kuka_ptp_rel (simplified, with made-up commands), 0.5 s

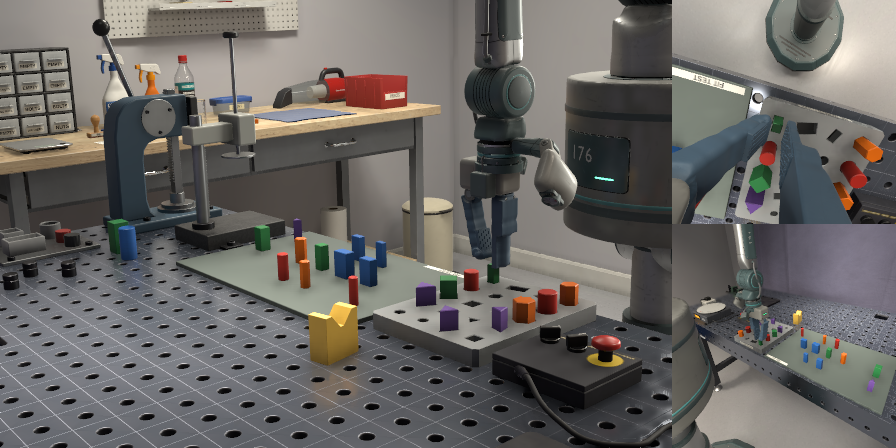R joints -11 54 128 2 -2 -4, 408 72 64, 0 0 -100, -22 98 0, 18. Torso joints 404. Base. Camera 1148 1090 425, -41 -88 -24, -90 43 -4

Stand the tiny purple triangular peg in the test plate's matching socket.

PTP_REL {A1 9.80, A2 -6.59, A3 0.52, A4 -2.88, A5 5.85, A6 -2.49}
GRIP(22.6)
